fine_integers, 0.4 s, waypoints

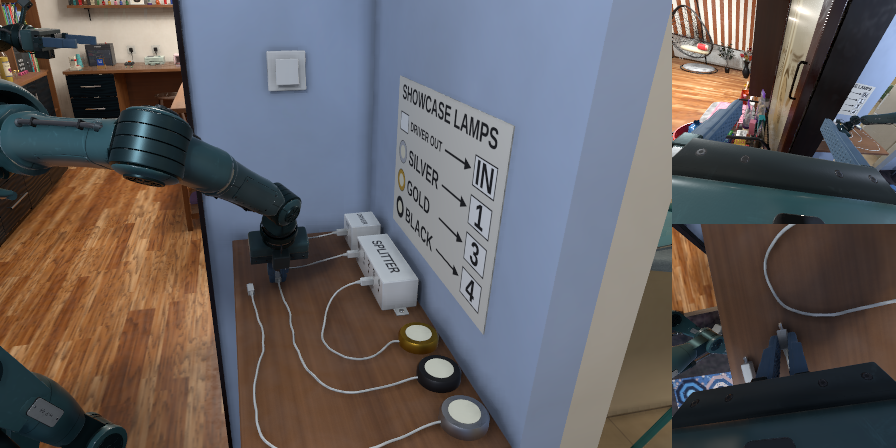R 361 -508 875, 31 26 -92, 63 -78 -1, 12. L 539 145 1296, 46 -88 -7, -89 -46 1, 110. Base. Camera -399 -995 1400, 82 38 -42, 42 -91 0
36059,-50774,87509,-27757,-9739,-5754,1199,53917,14526,129559,16220,-9668,15006,11000,0,0,0

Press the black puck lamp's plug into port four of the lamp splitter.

36042,-50720,88407,-27738,-9737,-5731,9,53928,14520,129563,16220,-9668,15006,11000,-14,-4,0
